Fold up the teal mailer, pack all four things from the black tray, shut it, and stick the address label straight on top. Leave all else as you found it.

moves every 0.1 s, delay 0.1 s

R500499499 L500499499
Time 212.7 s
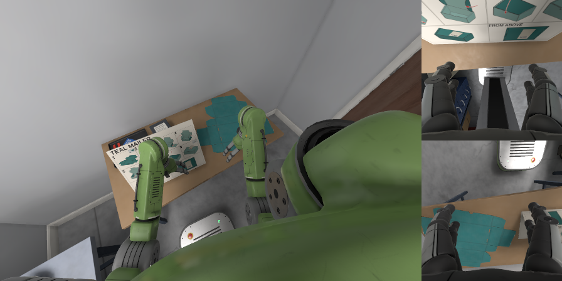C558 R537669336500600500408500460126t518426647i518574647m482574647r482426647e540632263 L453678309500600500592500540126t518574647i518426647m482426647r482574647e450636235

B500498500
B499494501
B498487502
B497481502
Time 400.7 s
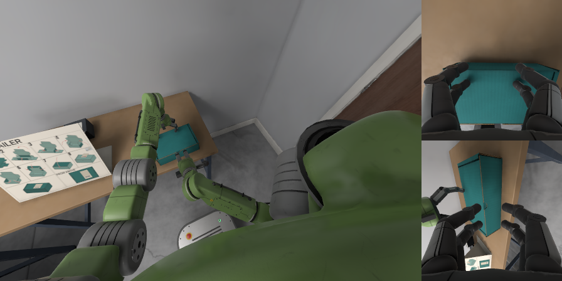C558 R468674328467565569528576441034t518475646i518525647m482525647r482475647e560640256 L438677372493599514590500543081t519549647i518452646m482451646r482550647e446612287

R520491528488500494500t500506500i500495500m500495500r500506500 L494467494505493500500i500505500r500489500
R522491529488499494500t500506498i500490497m500490497r500509497 L487468493504485499500t500494500i500505500m500505500r500495500
R521491529488499493500t500501500i500498500m500497500r500502500 L477473494503475497500t500500499i500503500m500502500
R521492530488500493500t500502500i500496499m500495499r500504499 L468477495503467494500t500493498i500514498m500512498r500488498
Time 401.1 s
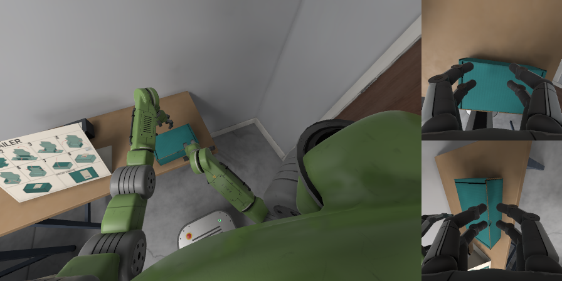C558 R476671339472577557533564430016t518484646i518516646m482516646r482484646e552638254 L436666370491598519585497553063t519538647i518460646m482462646r482539647e446613281

R520493531488500493500t500510497i500486495m500486494r500514495 L464481495503463493500t500499500i500502500m500502500r500498500
R520493530488500493500t500500501i500500501m500500501r500500501 L463481495503462493500m500498500r500501500
R521492529488500493500t500502499i500497499m500497499r500503499 L464480495504463493500m500495501
R521492528489500494500t500496502i500506503m500507503r500495503 L465479494504463494500
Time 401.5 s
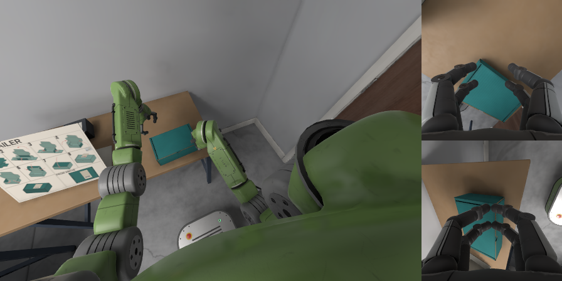C558 R486669351480589541539546420000t518491645i518507644m482506644r482492644e540636264 L421657368491598519545487589055t519536646i518465646m482466646r482535646e440611281

R514494517493500496500 L465479493503462493500
R505497505 L465479494503462493500
R501499499 L464480494503463493500
Re500489499 L465481494503465494500
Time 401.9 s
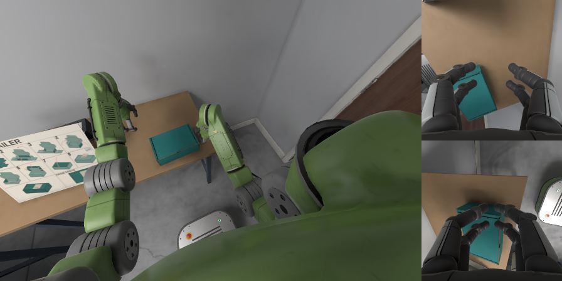C558 R492667359485594531541534416009t518487646i518512646m482513647r482487647e535632274 L403647366491598519481480596058t519537647i518463646m482463647r482537646e432608282

Re500489499 L478487496502477496500
L493495498
L500499499500499500500
hold
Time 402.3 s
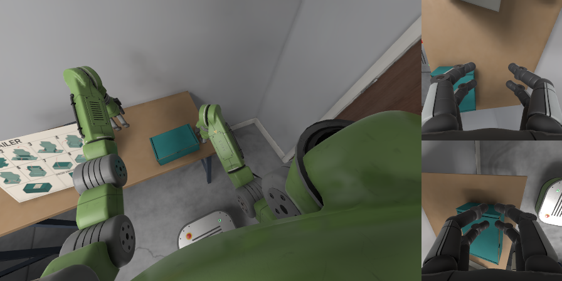C558 R492667359485594531541534416010t518487647i518513647m482513647r482487647e536630274 L396643365491598519454479586058t519537647i518463646m482463647r482537646e428605284

hold
hold
hold
R501499499
L501499499
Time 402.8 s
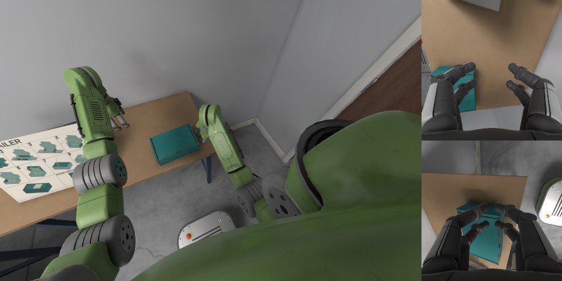C558 R492667359485594531541534416010t518487647i518513647m482513647r482487647e535630274 L395643365491598518454479586058t519537647i518463646m482463647r482537646e427604284

hold
hold
hold
R500498499 L500498498
R500493499e499491502 L500492498e500492501
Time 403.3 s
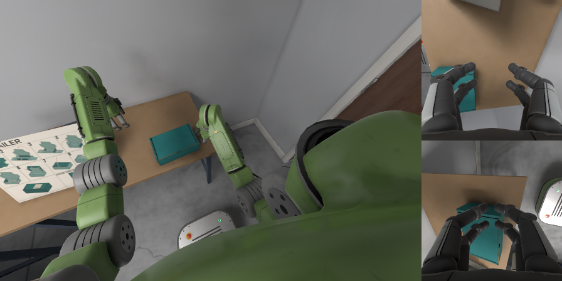C558 R492667359485594531541535416010t518487647i518513647m482513647r482487647e535630274 L396643365491598518454479587058t519537647i518463646m482463647r482537646e427604284

R500485499e499483501 L501484499e500483501
R501477499e500476501 L501477499e500476500
R501473498e499474501 L501474498e500474501
R501470499e499473502 L500470498e500472501
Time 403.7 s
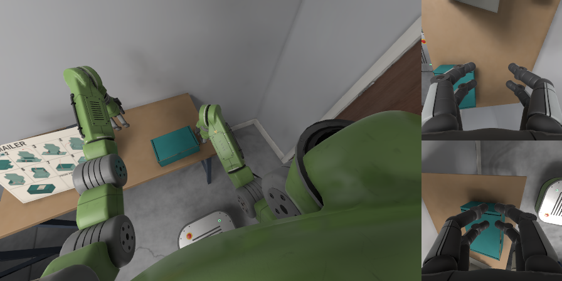C558 R492667359485594531541534416010t518487647i518513647m482513647r482487647e536628273 L396643365491598519454479586058t519537647i518463646m482463647r482537646e428603284

R500471499e499475503 L500470499e499473502
R500477499e499478502 L500476499e500477501
R500479499e499479502 L501479499e500479501
R500481499e499480501 L501481499e500480501
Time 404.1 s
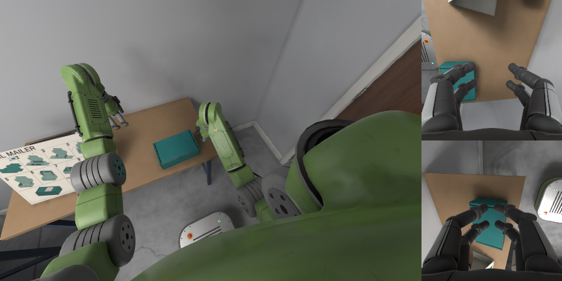C558 R492664359485594531541535416010t518487647i518513647m482513647r482487647e535628274 L395640365491598519454479587058t519537647i518463646m482463647r482537646e427603284

R501486499e500482500 L501486499e500483500
hold
hold
L500499499
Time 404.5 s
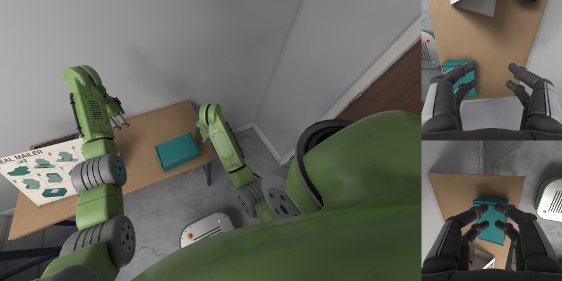C558 R492666359485594531541534416010t518487647i518513647m482513647r482487647e536629273 L396642365491598519454479586058t519537647i518463646m482463647r482537646e428604284

hold
hold
B500501500
B503506500
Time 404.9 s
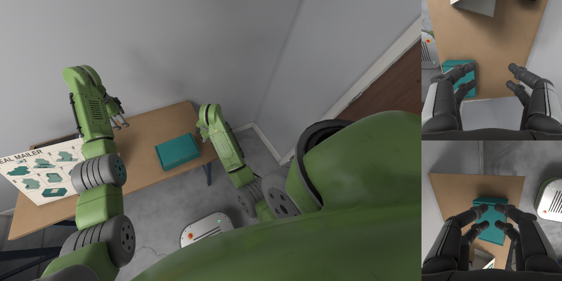C558 R492666359485594531541534416010t518487647i518513647m482513647r482487647e536629273 L396642365491598518454479587058t519537647i518463646m482463647r482537646e428603284

B507515500
B511525499
B515534499
B520543499
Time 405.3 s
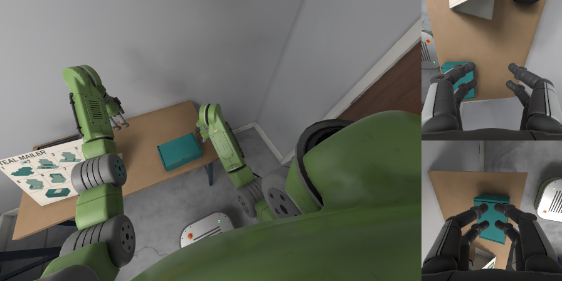C558 R491666359484594531541535416010t518487647i518513647m482513647r482487647e531629274 L394641365490598519454479587058t519537647i518463646m482463647r482537646e423603284

B523550500
B525554499
B526557499
B527559499
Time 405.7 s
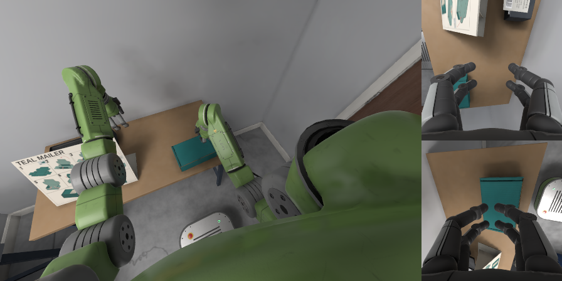C558 R492666359485594531541534416010t518487647i518513647m482513647r482487647e535629274 L395642365491598518454479587058t519537647i518463646m482463647r482537646e427603284

B527560499
B527558499
B526555499
B523550499
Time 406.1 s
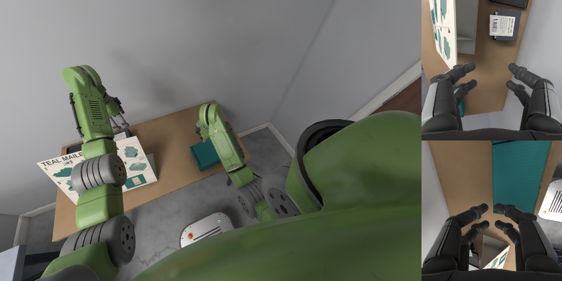C558 R492666359485594531541535416010t518487647i518513647m482513647r482487647e536629274 L396642365491598519454479587058t519537647i518463646m482463647r482537646e428603284

B520544499
B516536499
B512527500
B508518500
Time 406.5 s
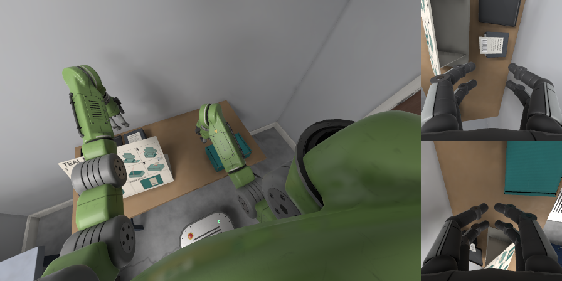C558 R493666359485594531541534416010t518487647i518513647m482513647r482487647e536629273 L396642365491598519454480587058t519537647i518463646m482463647r482537646e428603284

R504499499 B504508500
hold
hold
L502520499 B500500500
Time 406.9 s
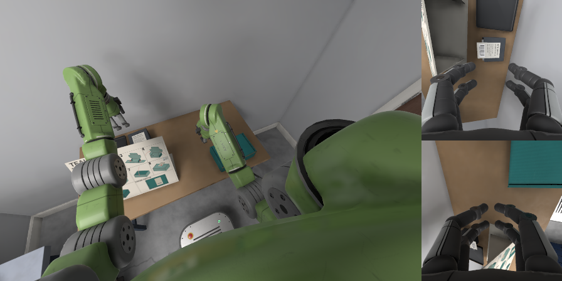C558 R493666359485594531541534416010t518487647i518513647m482513647r482487647e538629273 L397642365491598519454479587058t519537647i518463646m482463647r482537646e430603284

L499542499
L498552499
L498551499
L500550499
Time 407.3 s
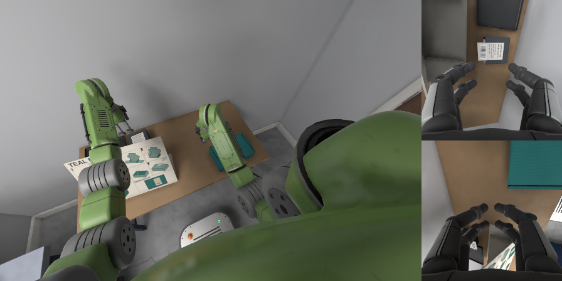C558 R492666359485594531541535416010t518487647i518513647m482513647r482487647e535629274 L395653365491598518454480587058t519537647i518463646m482463647r482537646e427610283

L502548499
L503548499501500501500
L503545499
L502528499
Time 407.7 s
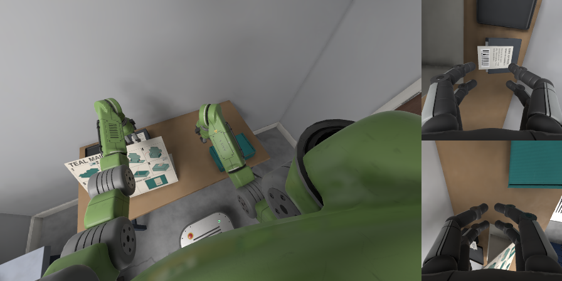C558 R492666359485594531541535416010t518487647i518513647m482513647r482487647e536629273 L396678365491598518454480587058t519537647i518463646m482463647r482537646e429618281

L500509499
hold
hold
hold
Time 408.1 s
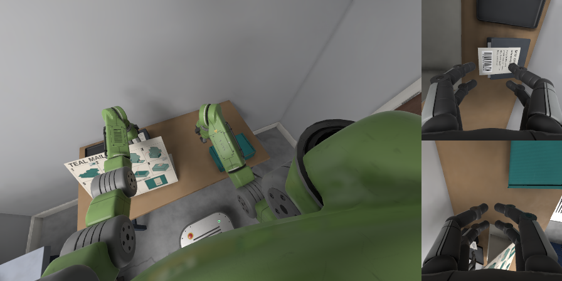C558 R492666359485594531541534416010t518487647i518513647m482513647r482487647e536629273 L396686365490598518454479586058t519537647i518463646m482463647r482537646e429620281

hold
hold
L500498500
hold
hold
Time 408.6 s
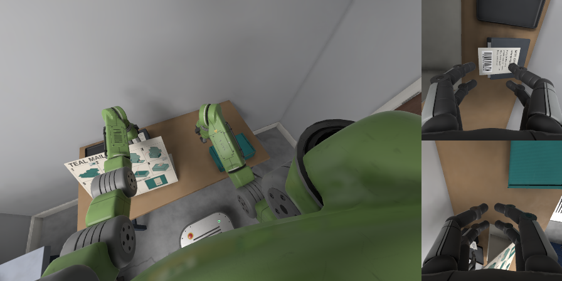C558 R492666359485594531541535416010t518487647i518513647m482513647r482487647e536629273 L396686365490598519454479586058t519537647i518463646m482463647r482537646e429620281

hold
L499514497
L498529497
L499533497500499500500
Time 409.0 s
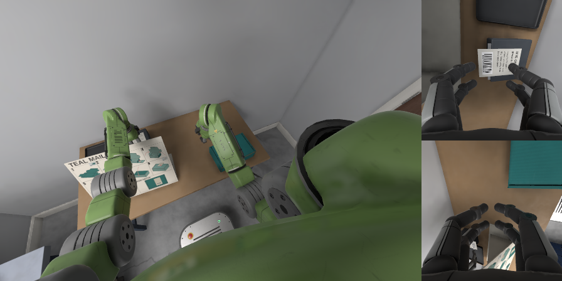C558 R492666359485594531541535416010t518487647i518513647m482513647r482487647e535629274 L395690365490598518454479587058t519537647i518463646m482463647r482537646e429620281

L499528499501499501500
L499522501504500502500
L498514503506500504500
L496507505505500503500
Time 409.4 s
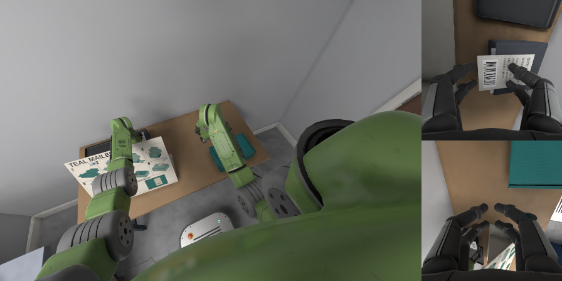C558 R492666359485594531541534416010t518487647i518513647m482513647r482487647e536629273 L395702365488597522454476585058t519537647i518463646m482463647r482537646e429622282

L496502507504500502500
L497500505
hold
hold
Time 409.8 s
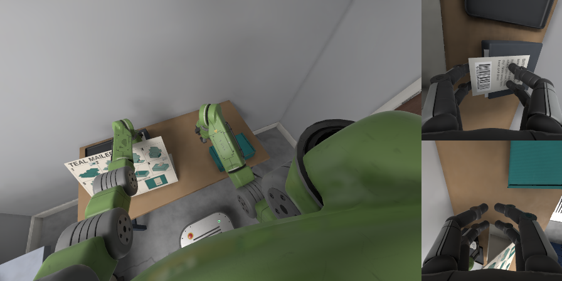C558 R492666359485594531541535416010t518487647i518513647m482513647r482487647e535629274 L393703369486596526455470584058t519537647i518463646m482463647r482537646e428622282

hold
L501497498t500497500i500503500m500503500r500498500
L501495497499500499500t500495500i500505500m500505500r500495500
L501494498t500495500m500505500
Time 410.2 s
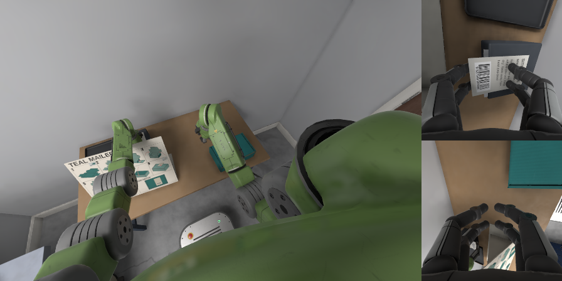C558 R492666359485594531541534416010t518487647i518513647m482513647r482487647e536629273 L393702368486596526455471584055t519535647i518464646m482465647r482536646e428623282

L501494498498500499500t500495500i500505500m500505500r500495500
L501495498t500495500i500505500m500505500r500495500
L501494498498500499500t500495500i500505500m500505500r500495500
L502495497498500499500t500495500i500505500m500505500r500496500
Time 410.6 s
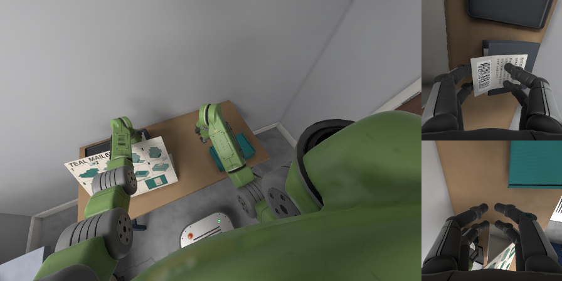C558 R492666359485594531541534416010t518487647i518513647m482513647r482487647e536629273 L393700368487596523454473585043t519529647i518470647m482471647r482530646e428621283

L501494497498500499500t500495500i500505500m500505500r500496500
L501495497497500499500t500495500i500505500m500505500r500496500
L501495497497500499500t500495500i500505500m500505500r500496500
L502497497t500495500i500505500m500505500r500496500
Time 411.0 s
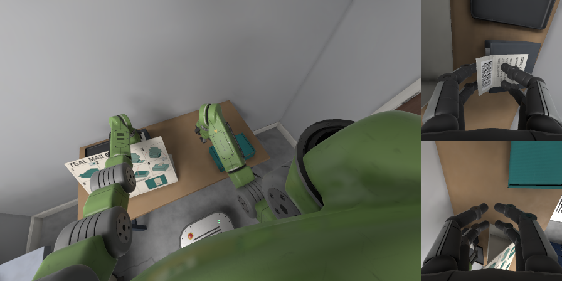C558 R492666359485594531541535416010t518487647i518513647m482513647r482487647e536629273 L394698367489597520454477586030t519522647i518476647m482476647r482525646e427620284

L502499496t500495500i500505500m500505500r500496500
L502500496t500495500i500505500m500505500r500496500
L502500496t500495500i500505500m500505500r500496500
L502499496t500495500i500505500m500505500r500496500
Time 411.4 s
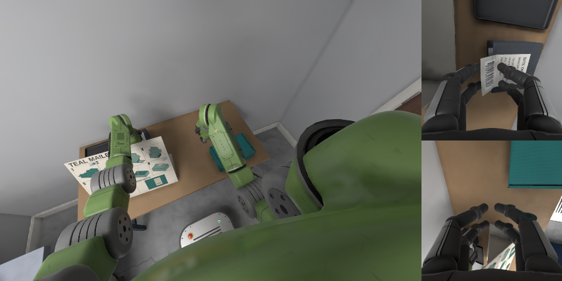C558 R492666359485594531541534416010t518487647i518513647m482513647r482487647e536629273 L394698366489598519454478586018t519516647i518482647m482482647r482521646e428620284

L502500496t500495500i500505500m500505500r500496500
L502500496t500495500i500505500m500505500r500496500
L502500496t500495500i500505500m500505500r500496500
L502500496t500495500i500505500m500505500r500496500
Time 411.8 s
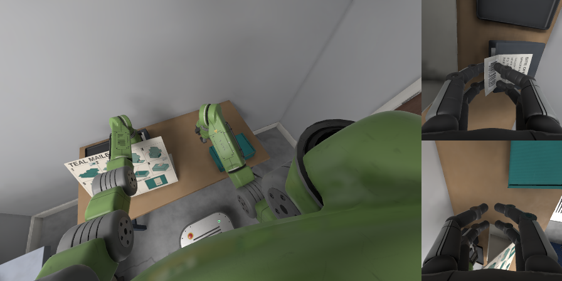C558 R492666359485594531541534416010t518487647i518513647m482513647r482487647e536629273 L395699365489598519454478586006t519510647i518488647m482488647r482516646e428621282

L502500496t500495500i500505500m500505500r500496500
L502499496t500500499i500506500m500506500r500496501
Lt500500499i500502499m500501499r500496500
L502500497r500495500
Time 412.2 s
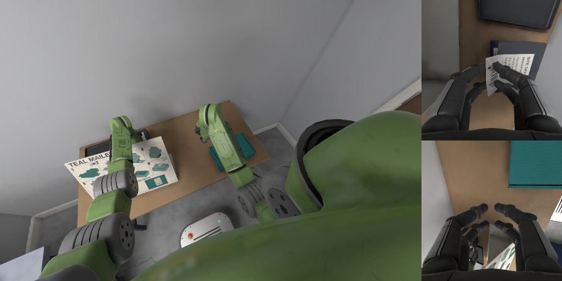C558 R492666359485594531541534416010t518487647i518513647m482513647r482487647e536629273 L395699364489598519454478586003t519509648i518491648m482492648r482512647e429623281

L501500498500500499500t500494498i500506498m500506498r500496498
Lt500489496i500514494m500514494r500489495
L501499498t500485493i500520490m500521490r500482491
L500494500t500484492i500520489m500520489r500481490
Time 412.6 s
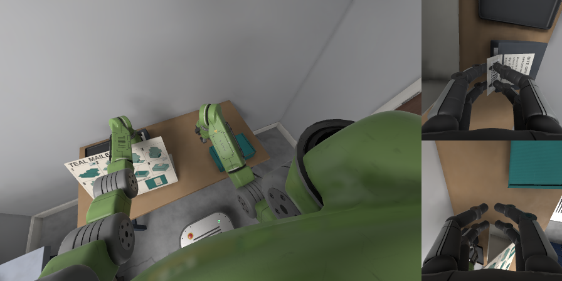C558 R492666359485594531541535416010t518487647i518513647m482513647r482487647e536629273 L395698364489598519454478586000t519509647i518494646m482495646r482510646e429623281

L499488503i500517491m500517491
L497482505500500500500i500515492
L496479507502500501500i500515493
L495477509503500502500
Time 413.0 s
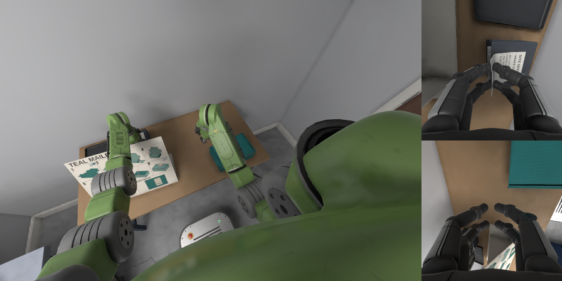C558 R492666359485594531541534416010t518487647i518513647m482513647r482487647e536629273 L395694366489598519454478586000t519508647i518496645m482497645r482509645e429621282

L495476510503500502500
L494475511504500502500
L493475512503500502500
L494472511502500501500
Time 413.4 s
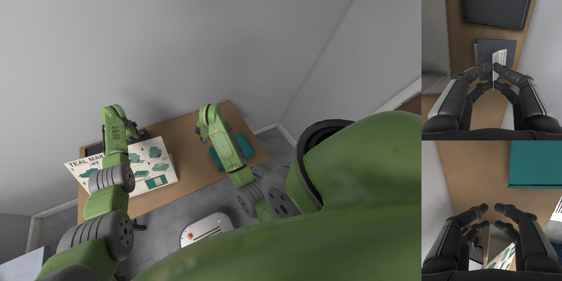C558 R492666359485594531541535416010t518487647i518513647m482513647r482487647e536629274 L391683372486596525455472585000t519507646i518496645m482498645r482509645e428618283

L495468509m500514493
L496463505499500499500
L498461503
L500475501
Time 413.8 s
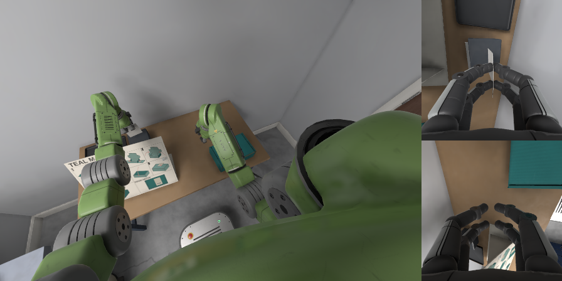C558 R492666359485594531541534416010t518487647i518513647m482513647r482487647e536629273 L389668375487596525455472585000t519507646i518496645m482497645r482509645e426612287

L500491500499500500500
hold
hold
hold
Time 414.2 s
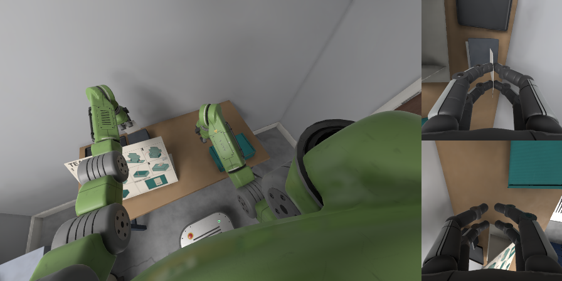C558 R492666359485594531541535416010t518487647i518513647m482513647r482487647e536629273 L389665376487596524455473585000t519507646i518496645m482497645r482509645e425608289

hold
B499498500
B496492501
B492483502
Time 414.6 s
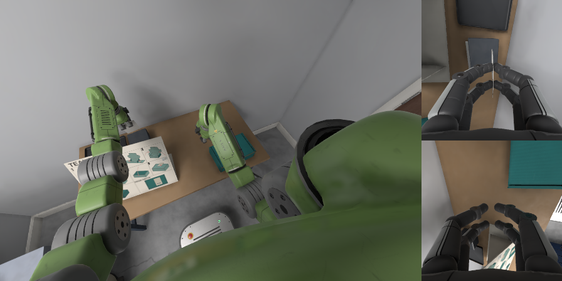C558 R492666359485594531541534416010t518487647i518513647m482513647r482487647e536629273 L389665376487596524455473585000t519507646i518496645m482497645r482509645e426608289

B488473502
B485464503
L507496499t499485492i500514493r500482491 B482457504
B478451504
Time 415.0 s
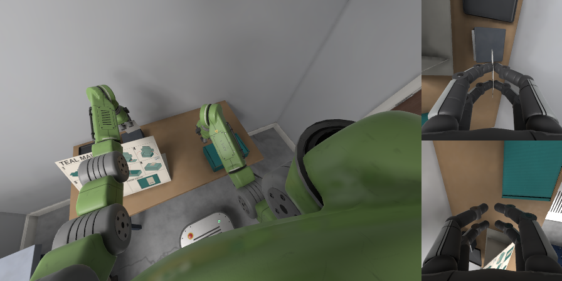C558 R494666359485594531541534416010t518487647i518513647m482513647r482487647e535629273 L390665376487596524455473585000t519507646i518496645m482497645r482509645e425609289

B476446505
B475442506
B474440506
B473439505
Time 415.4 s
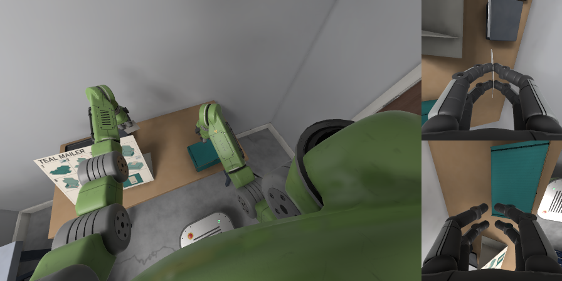C558 R492666359485594531541535416010t518487647i518513647m482513647r482487647e536629273 L389664376487596524455473585000t518507646i518496645m482497645r482509645e426608288

B473439505
Li500514494m500513494 B474441505
B476444505
B478449505
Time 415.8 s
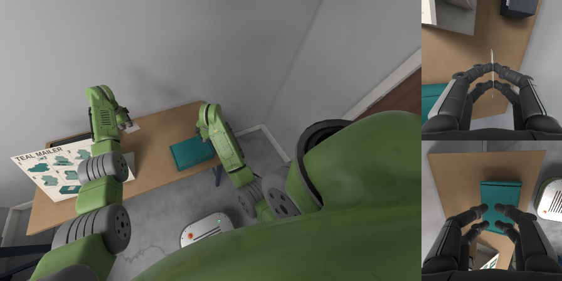C558 R492666359485594531541535416010t518487647i518513647m482513647r482487647e535629273 L389664376487596524455473585000t518507646i518496645m482497645r482509645e425608288

B480454504
B483461504
B487470503
B490478502
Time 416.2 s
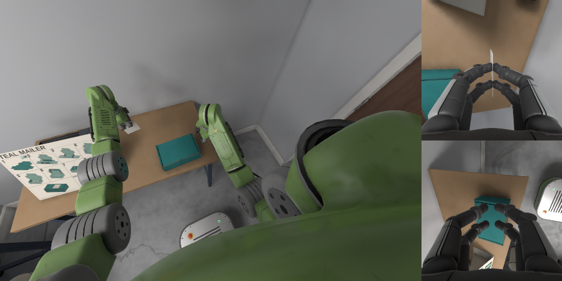C558 R491666359485594531541535416010t518487647i518513647m482513647r482487647e532629273 L388664376486596524455473585000t518507646i518496646m482497645r482508645e422608289

B494487501
hold
hold
R487501506499500499500 L515503491506501503500e515531479 B500500500
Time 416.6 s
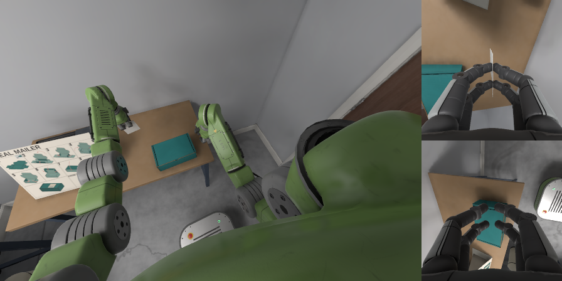C558 R491666359485594531541535416010t518487647i518513647m482513647r482487647e534629274 L388664376486596524455473585000t518507646i518496646m482497645r482508645e424608289

R479503513498501499500e493499512 L534504482512502506500e529556459
R478503516497501499500 L547505476515503507500
R475503519496501498500 L553502474518504508500
R470505522496502498500 L557506471520504509500
